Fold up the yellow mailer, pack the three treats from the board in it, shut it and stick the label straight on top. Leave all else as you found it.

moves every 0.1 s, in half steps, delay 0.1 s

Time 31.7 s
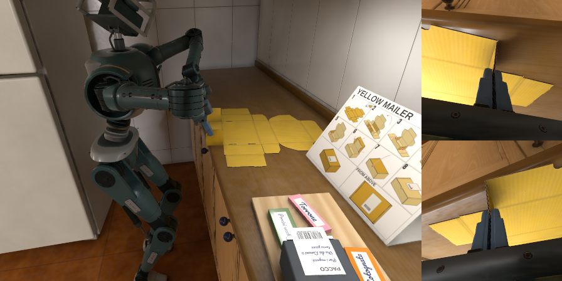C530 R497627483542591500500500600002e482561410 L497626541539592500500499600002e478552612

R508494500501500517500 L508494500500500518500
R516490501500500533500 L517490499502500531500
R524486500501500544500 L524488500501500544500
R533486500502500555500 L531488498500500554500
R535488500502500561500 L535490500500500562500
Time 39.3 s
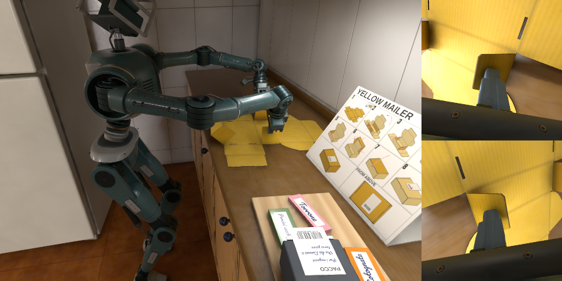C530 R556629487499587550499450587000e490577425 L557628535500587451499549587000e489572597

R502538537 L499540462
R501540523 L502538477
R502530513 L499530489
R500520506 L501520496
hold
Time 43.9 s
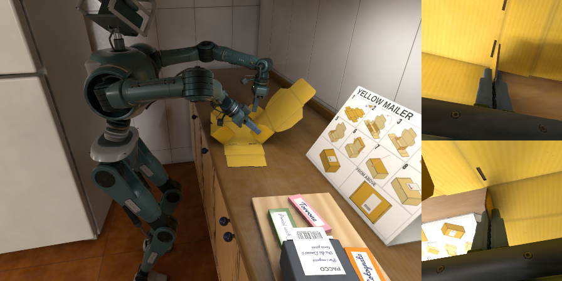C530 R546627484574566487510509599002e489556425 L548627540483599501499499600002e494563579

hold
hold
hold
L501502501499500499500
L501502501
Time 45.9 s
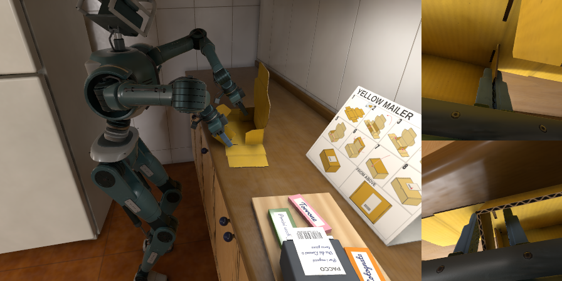C530 R516637482553585501499500600034e484560413 L540630540552585500499500600002e484551602

R506498500
R511498499
R516496501
R518496500
R523498499
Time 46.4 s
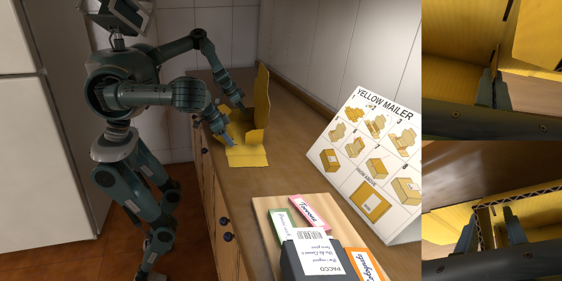C530 R519636482553585501499500600034e484559413 L539630540552585500499500600002e484551602

R525500499
R530502500500500500496
R530502500
R533504500500500500494e505496510
R537506498
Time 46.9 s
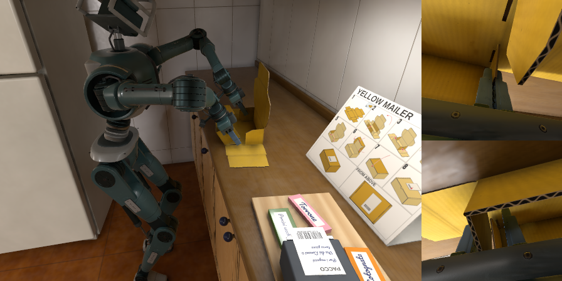C530 R526636482553585501499500600026e484559414 L539630540552585501499500600002e484551602

R537512498500500500497
R535516500
R531518498
R525518499
R520516499
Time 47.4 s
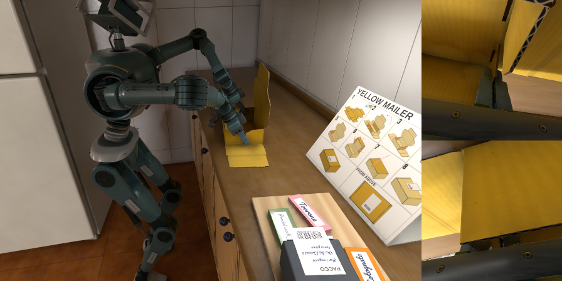C530 R535638482552585501499500600023e486559416 L539630540552585501499500600002e484551602

R514512499
R513514498
hold
hold
hold
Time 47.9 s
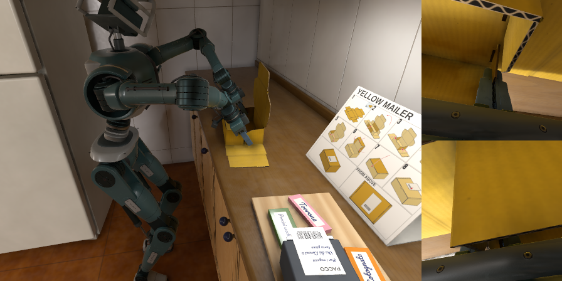C530 R537638483552585501499499600023e486560417 L539630540552585501499500600002e484551602

hold
R504512498499500499477
hold
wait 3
R503512497
R501512499501500499500
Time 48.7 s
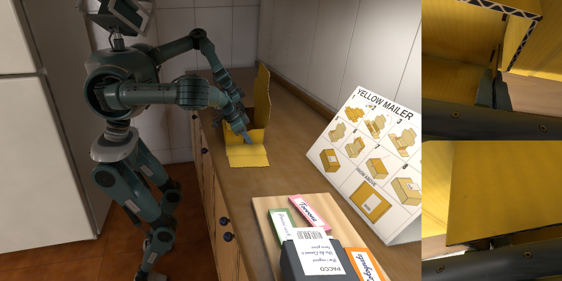C530 R537638482552585500499501600003e486559417 L539630540552585501499500600002e484551602

hold
hold
R500508500
R500506500
hold
hold
L503502500500500500523
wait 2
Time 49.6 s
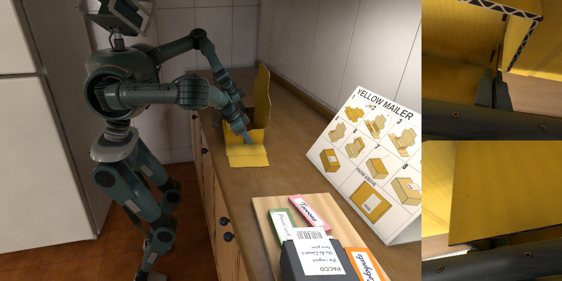C530 R537638482552585500499501600002e486559417 L539630540552585501499500600007e484551602

hold
hold
hold
L497478500500500503500
L493436502500500508500
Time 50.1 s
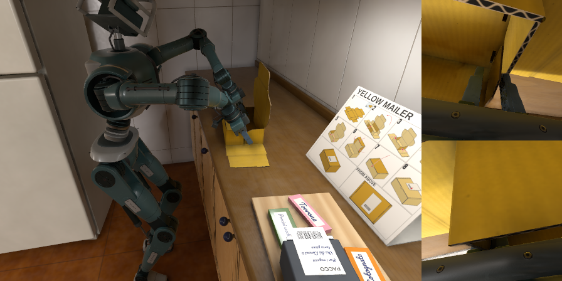C530 R537638482552585500499500600002e486559417 L540631540552585501499500600025e484551602

L491420516489498515492
L494436540471494520500
L498466562459488522485
L500490575447484523500
L500506581442482523492
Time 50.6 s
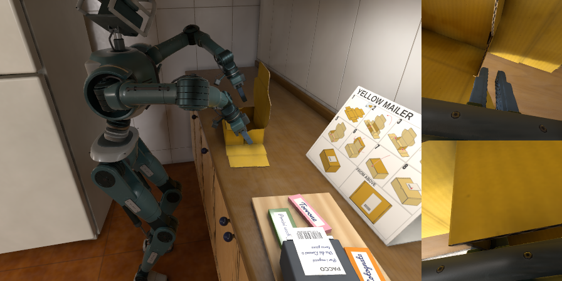C530 R537638482552585500499500600002e486559417 L538615550539591482491523597007e470552621

L500514584442482523500
R500506500504500498500 L500522584443484524500
R501504499513500498500 L500532584446488524500
R501504499520500499500 L500540584446490524500
R500504497525500499500 L500544581448490525500
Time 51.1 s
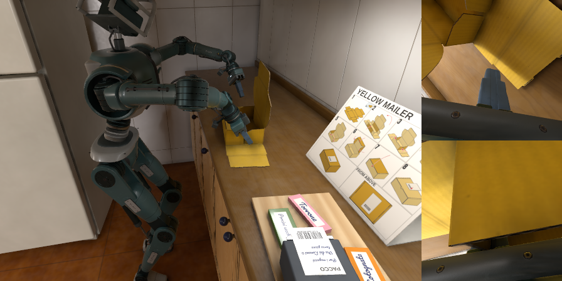C530 R537638482552585505499494600002e484561413 L537621573526577441468564569000e454569636

R500504497527500497500 L500534562460492518500e493532505
R500504497525500499500 L500516527481496507500
R500504497520500499500 L499510486
L499518450
L499526432
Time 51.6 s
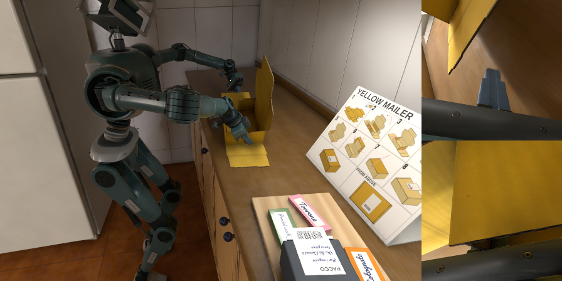C530 R537638482552583522499475597002e480564406 L537628580522563425458575551000e454574636

R500504500499502499500 L500530428
R500504500493502499500 L500524443
R500504500483500498500 L500510473
R500504503474500499500
R500506503472500499500
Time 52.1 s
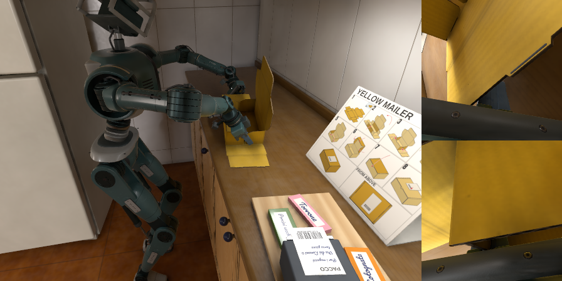C530 R537638482552584514499484599002e483562411 L537633567522563425458575551000e458575633

R500506503477500498500 L500490492500502500500
R500506500483502498500 L500474473504502498500
R500506497489502498500 L501462457510506492500e514470494
L500462452516514485500
L499464450523522480500
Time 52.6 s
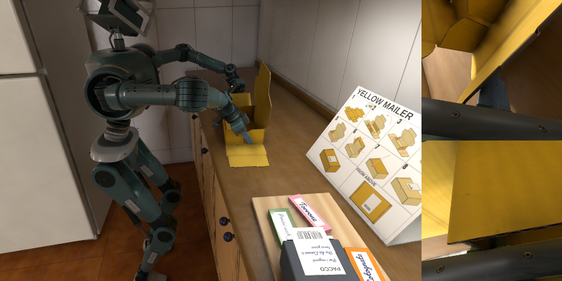C530 R537637482552585502499499600003e486560416 L537628562522565427461574554000e459572633

R500506500499500499500 L499466453527526476500
L499468450529526477500
L500470449527524479500
L499470453522520482510
L498466460515512486500
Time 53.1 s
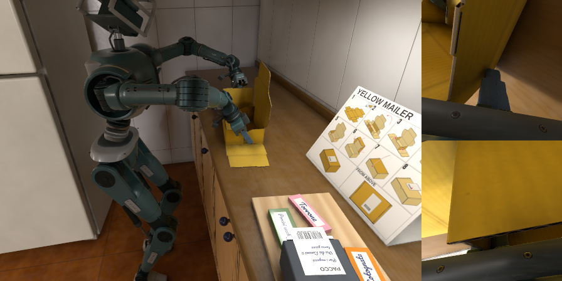C530 R537637482553585501499499600002e486560416 L537618548521578441492561579000e467561626

L500468467509504487523
L501482472504496487500e504474490
Re502494504 L501500472498492487520
L500516470498490485500
L500532473502488483521
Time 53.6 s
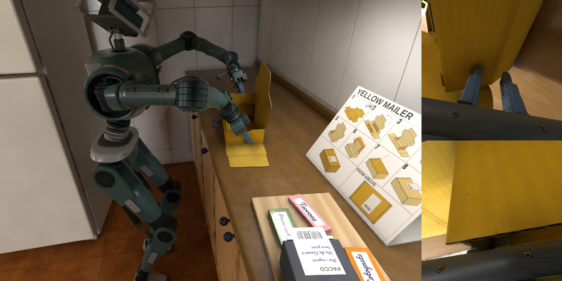C530 R537637482553585502500498600002e486559417 L537614540532578446499557582037e469555623

L500544482506486481500
L498548490517488481500
L496550499536492484492
L500544503549496490488
L501536501555498496500
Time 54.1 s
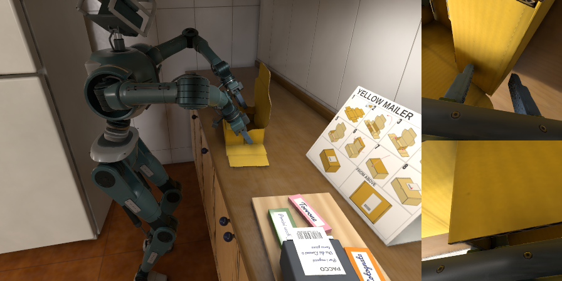C530 R537637482553585500499501600002e486559418 L537624537549579462500544590051e473551617

L501536499554498500500
L501542496548498500500
L501536496534498501500
L501518499517500502500
L500508500
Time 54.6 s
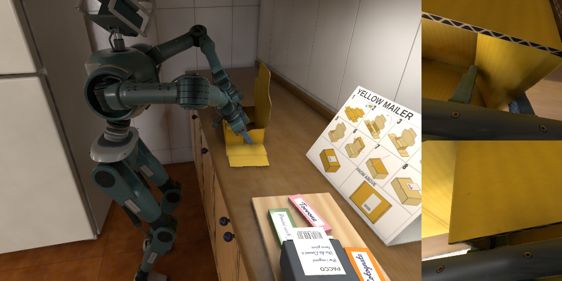C530 R537637482553585500499501600002e486559418 L537633536551586500499501600042e485547596

hold
hold
L500504506499500501490
L501504511499500501490
L499504516501498501478
L499502513501500501490
